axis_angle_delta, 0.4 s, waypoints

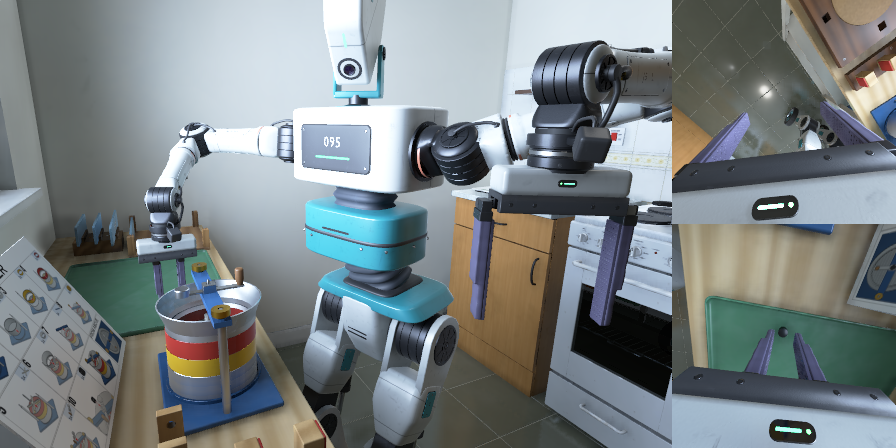R 374 -332 48, 0 0 -100, 95 -31 0, 35. L 270 470 274, 0 0 -100, 64 -77 0, 128. Base. Camera 750 609 484, -69 -68 -24, -70 71 1

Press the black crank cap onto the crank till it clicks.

right position: -0.2 0.2 -2.8; rotation: -0.36 -0.88 0.32 0.1
left position: 0.0 0.0 0.0
base: 0.0 0.0 0.0
